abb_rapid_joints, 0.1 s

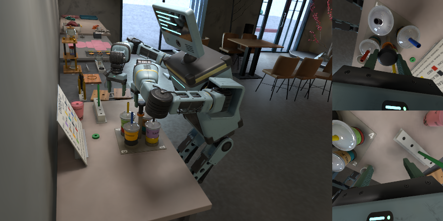R joints 136 48 -102 115 -77 87 16, 453 -215 203, 1 0 -100, 75 -66 1, 85. L joints 121 15 -79 114 99 -99 -158, 364 4 223, 0 -1 -100, 98 20 0, 49. Torso joints 411. Base. Camera 715 1095 784, -37 -81 -46, -93 37 10
T_ROB_R: MoveAbsJ [135.5,48.0,-101.7,114.6,-77.5,87.4,16.4], vmax, fine, tool0;
T_ROB_R: g_MoveTo 84.6;
T_ROB_L: MoveAbsJ [120.9,14.7,-78.9,113.9,99.4,-98.9,-158.2], vmax, fine, tool0;
T_ROB_L: g_MoveTo 49.2;
Set_torso [411.3];
Set_base [0.0,0.0,0.0];

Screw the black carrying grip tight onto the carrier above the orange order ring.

T_ROB_L: MoveAbsJ [121.0,14.7,-78.8,113.8,99.5,-99.0,-158.2], vmax, fine, tool0;
T_ROB_L: g_MoveTo 59.2;
Set_base [-0.1,0.0,0.0];
